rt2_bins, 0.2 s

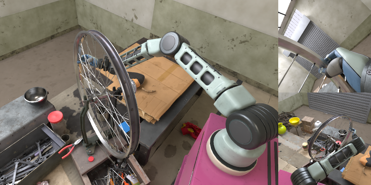R 1152 -246 626, 52 85 8, 85 -52 4, 4, tips 13 30 104, 18 47 106, 4 46 106, -10 45 103, -24 49 92. Camera 494 465 1340, 24 -66 -71, -90 -43 9

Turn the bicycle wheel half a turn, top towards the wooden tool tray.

0 125 128 151 118 112 127 255 128 128 128 128 128 128 128 128 128 128 128 128 128 128 128
